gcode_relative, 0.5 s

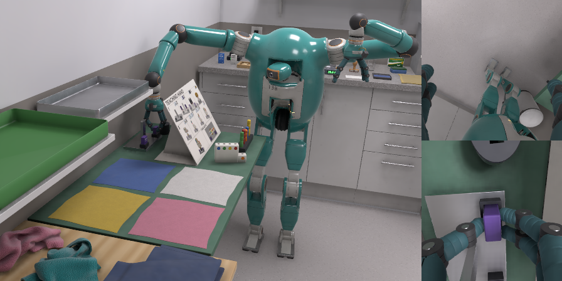R 418 -557 57, -2 3 -100, 2 100 3, 13, tips 0 -15 145, 12 15 146, -12 16 146. L 339 297 354, 0 0 -100, 50 -87 0, 126, tips 0 75 145, 12 -74 147, -12 -74 147. Base. Camera 2300 161 776, -91 -22 -36, -24 97 3

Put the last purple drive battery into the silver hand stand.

T1 G91 G1 X0.1 Y-0.2 Z0.3 A0.0 B0.0 C0.0 S43.3
T1 M100 (thumb) 0.0 -23.3 2.0
T1 M100 (index) 0.0 21.2 1.5
T1 M100 (middle) 0.0 21.1 1.5
